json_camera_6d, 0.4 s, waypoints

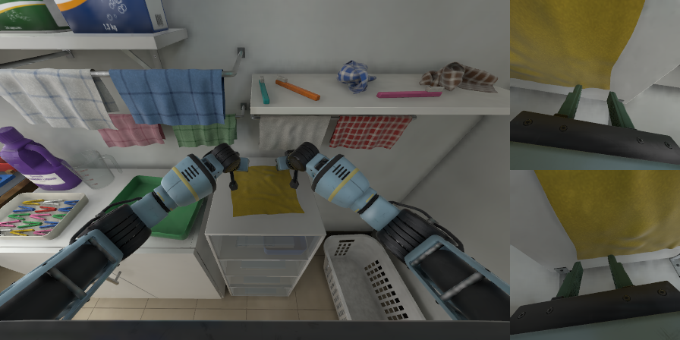R 125 -17 732, -13 12 98, -98 14 -15, 45. L -72 -10 726, 9 13 99, -99 -10 10, 45. Base. Head 0 43. Camera 1398, 0 -73 -68
{"right": {"position": [0.125, -0.017, 0.732], "rotation": [0.156, 0.983, -0.095, -0.979, 0.141, -0.145], "gripper": 0.045}, "left": {"position": [-0.072, -0.010, 0.726], "rotation": [-0.108, 0.987, -0.116, -0.990, -0.096, 0.102], "gripper": 0.045}, "base": [0.000, 0.000, 0.000], "head": [0.001, 0.752]}

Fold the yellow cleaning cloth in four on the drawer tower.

{"right": {"position": [0.125, -0.014, 0.748], "rotation": [0.156, 0.983, -0.095, -0.979, 0.141, -0.145], "gripper": 0.045}, "left": {"position": [-0.071, -0.007, 0.741], "rotation": [-0.104, 0.989, -0.108, -0.991, -0.093, 0.097], "gripper": 0.045}, "base": [0.000, 0.000, 0.000], "head": [0.001, 0.751]}
